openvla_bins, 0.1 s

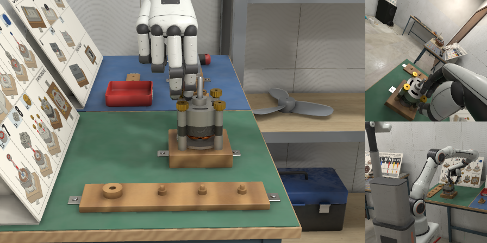R -3 -65 988, 1 96 28, 5 28 -96, 22, tips 21 45 177, 33 88 178, 9 88 178, -14 57 94, -30 55 84. Camera 450, 0 -92 -39

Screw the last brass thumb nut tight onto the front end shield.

128 128 128 128 128 128 26 128 128 128 128 128 128 128 127 128 128 128 128 128 128 128
